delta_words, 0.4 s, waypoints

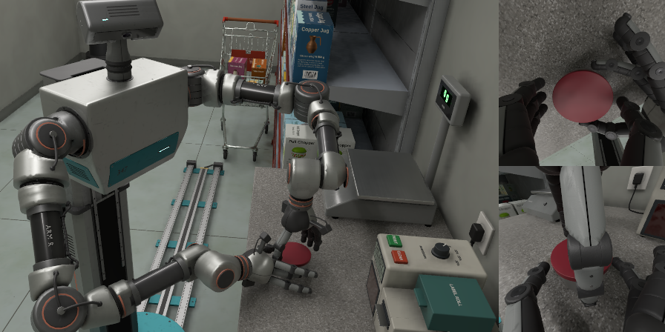R 142 817 970, 77 30 57, 60 -2 -80, 98, tips 0 -61 147, 23 101 130, 0 55 149, -23 101 130. L 161 796 984, 0 100 0, -74 0 -67, 110, tips 0 65 145, 23 -63 147, 0 -63 147, -23 -63 147. Base. Camera 855, 3 49 87, 100 -5 0

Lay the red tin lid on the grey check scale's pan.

R right 12 down 1 away 9 tipaway 0 open 18t500494498i500501499m500512497r500501499 L right 0 tipaway 0 open 1t500500500i500499500m500499500r500499500
